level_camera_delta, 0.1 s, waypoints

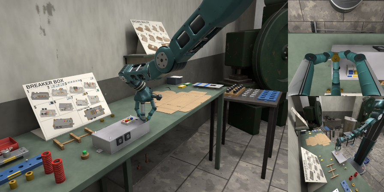R -14 358 880, 1 100 0, -93 0 -36, 17, tips 0 -17 151, 14 8 150, -15 9 151. Base. Camera 433, -1 27 96, 100 6 0

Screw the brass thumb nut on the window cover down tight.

R500498502500500500502t500499500i501500500m499501500 B500500500
